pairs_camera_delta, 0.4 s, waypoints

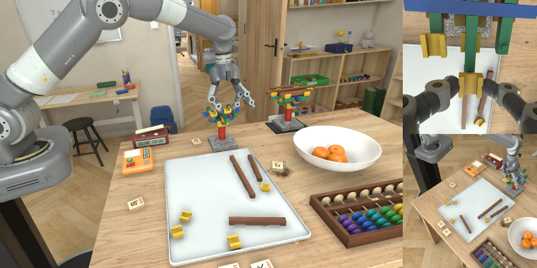R 100 -108 935, 11 88 45, 98 -18 11, 24, tips 0 -24 175, 30 95 176, 0 23 178, -30 98 175. Base. Camera 552, -7 -89 -45

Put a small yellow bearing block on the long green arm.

position x=+2 y=+14 z=+7 rotation rx=+0.1 ry=+0.4 rz=-0.7 grip=-14 thumb thumb_x=+0 thumb_y=+18 thumb_z=-7 index index_x=+0 index_y=+0 index_z=+0 middle middle_x=+0 middle_y=-27 middle_z=-11 ring ring_x=+0 ring_y=+0 ring_z=+0 | base forward=+0 left=+0 turn_left=+0.0
